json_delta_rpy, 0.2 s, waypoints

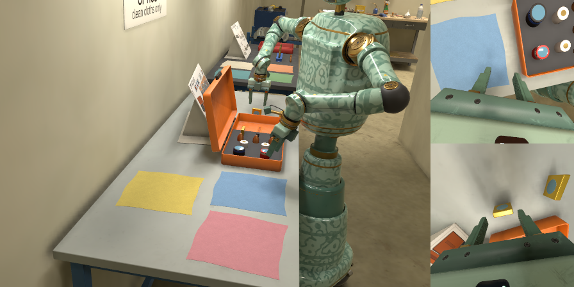R 211 -372 85, 0 1 -100, -85 52 0, 66. L 374 295 125, 23 -25 -94, -73 -68 0, 48. Base. Camera 901 1540 726, -22 -89 -40, -97 22 5

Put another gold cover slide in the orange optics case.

{"right": {"position": {"x": -0.9, "y": 0.6, "z": -16.4}, "rotation": {"roll": 0.0, "pitch": 0.0, "yaw": 0.5}}, "left": {"position": {"x": 0.1, "y": 0.0, "z": 0.0}}}
